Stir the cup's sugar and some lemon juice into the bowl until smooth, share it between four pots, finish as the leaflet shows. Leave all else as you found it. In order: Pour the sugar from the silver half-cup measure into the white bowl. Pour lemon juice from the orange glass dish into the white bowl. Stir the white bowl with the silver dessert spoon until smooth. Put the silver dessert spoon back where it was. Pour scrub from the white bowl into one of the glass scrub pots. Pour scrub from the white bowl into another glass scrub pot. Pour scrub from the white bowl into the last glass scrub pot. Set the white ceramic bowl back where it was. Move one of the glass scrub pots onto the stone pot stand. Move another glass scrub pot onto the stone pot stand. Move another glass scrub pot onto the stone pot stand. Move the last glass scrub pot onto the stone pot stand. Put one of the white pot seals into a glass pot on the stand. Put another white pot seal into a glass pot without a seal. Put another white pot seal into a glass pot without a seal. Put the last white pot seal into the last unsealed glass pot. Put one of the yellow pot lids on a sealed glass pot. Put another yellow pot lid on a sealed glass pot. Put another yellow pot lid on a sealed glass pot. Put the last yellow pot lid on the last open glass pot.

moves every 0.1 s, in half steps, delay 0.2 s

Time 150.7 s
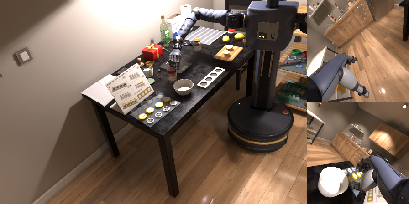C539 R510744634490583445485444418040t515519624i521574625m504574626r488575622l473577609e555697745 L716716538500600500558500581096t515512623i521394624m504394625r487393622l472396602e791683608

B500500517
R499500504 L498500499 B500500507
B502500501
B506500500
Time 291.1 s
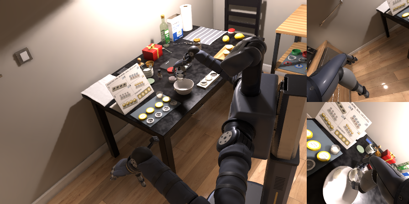C539 R514755629499600500413499550042t515519624i524575625m506575625r490542556l478541551e596740580 L453716399500600500586500449096t515512623i521394624m504394625r487393622l472396602e527683329

R595504545500508500500
R595510545500508500500
R593514546499508498500
R593514546499508498500
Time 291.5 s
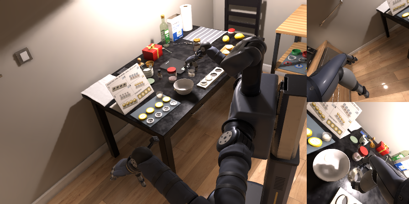C539 R535755639499600500417499555042t515519624i524575625m506575625r490542556l478541551e608740578 L453716399500600500586500449096t515512623i521394624m504394625r487393622l472396602e527683329

R593514546501508498500
R595516545501508498500
R590524542500508500500
R579542539500508500500
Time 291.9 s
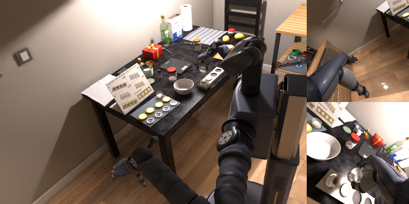C539 R555758649500600500420500560041t515519624i524575625m506575625r490542556l478541551e616740576 L452716399500600500586500449096t515512623i521394624m504394625r487393622l472396602e527683329

R560552530
R531544515
R509528504
R500512500
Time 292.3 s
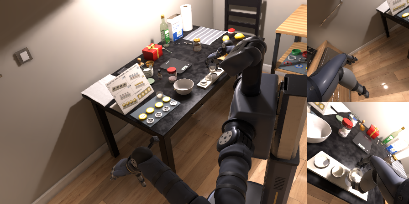C539 R572766657499600500423500564041t515519624i524575625m506575625r490542556l478541551e620741574 L453716399500600500586500449096t515512623i521394624m504394625r487393622l472396602e527683329

hold
hold
R500500500500502500500
hold
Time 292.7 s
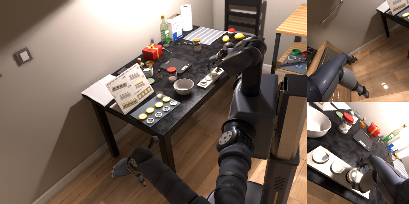C539 R573770658500600500423500564041t515519624i524575625m506575625r490542556l478541551e620742573 L452716399500600500586500449096t515512623i521394624m504394625r487393622l472396602e527683329

hold
hold
hold
hold
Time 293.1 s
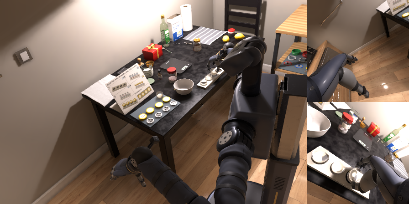C539 R573770658500600500424500565041t515519624i524575625m506575625r490542556l478541551e620742573 L453716399500600500586500449096t515512623i521394624m504394625r487393622l472396602e527683329

R500502500
R500506500
R500512500
R500518500
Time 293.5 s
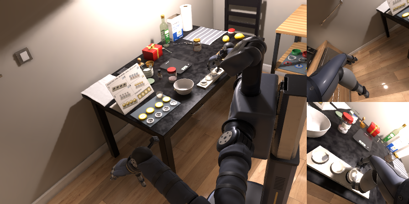C539 R573770658500600500424500565041t515519624i524575625m506575625r490542556l478541551e620742573 L453716399500600500586500449096t515512623i521394624m504394625r487393622l472396602e527683329

R500518500
R500512500
hold
R500500500
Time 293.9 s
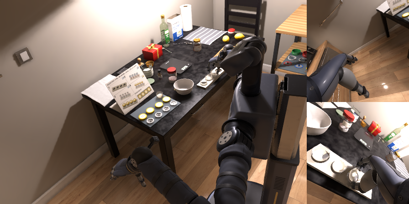C539 R573774658500600500424500565041t515519624i524575625m506575625r490542556l478541551e619743572 L453716399500600500586500449096t515512623i521394624m504394625r487393622l472396602e527683329

hold
Rm500493499r500501500
R500500500t501513498i499493499m500495499
Rt500504500i500498500m500498500
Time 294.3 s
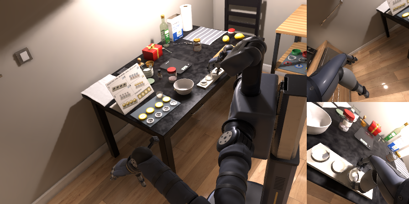C539 R573775658500600500424500565041t515519624i524575625m506575625r490542556l478541551e619744572 L453716399500600500586500449096t515512623i521394624m504394625r487393622l472396602e527683329

Rt500499500i500501500m500501500r500499500
Rt500498500i500502500m500502500
Rt500497500i500503500m500503500
Rt500496500i500504500m500504500
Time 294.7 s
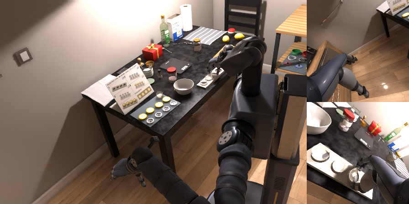C539 R573775658500600500424500565044t515517624i524576626m506576625r490542556l478541551e619744572 L453716399500600500586500449096t515512623i521394624m504394625r487393622l472396602e527683329

Rt500493500i500507500m500507500r500500503l500500503
Rr500499504l500499503
Rr500499507l501498506
Rl500499504
